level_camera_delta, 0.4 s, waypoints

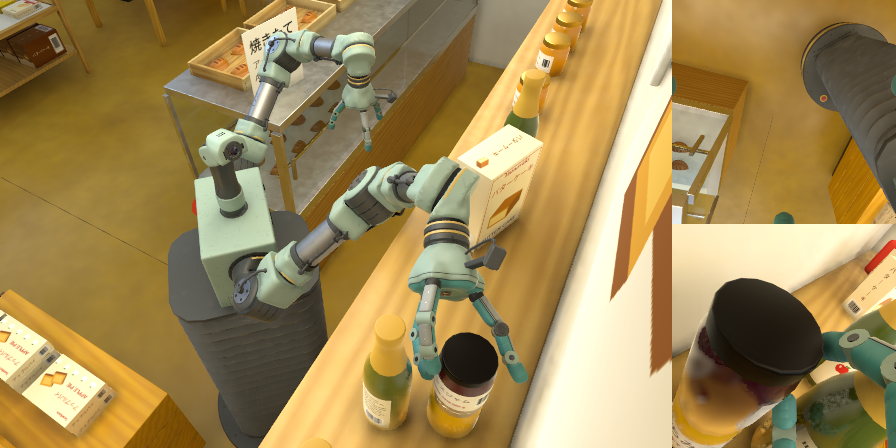R 100 555 259, -12 31 -94, -99 -2 12, 84, tips 0 -86 145, 28 16 147, -28 16 147. L 21 855 1115, 0 100 0, 25 0 -97, 142, tips 0 82 147, 71 -41 147, -71 -41 147. Camera 2179, -4 75 66, 100 5 0

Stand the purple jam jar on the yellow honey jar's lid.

R499499501500500500499t500501500i500500500m500500500 L499500501500500500500
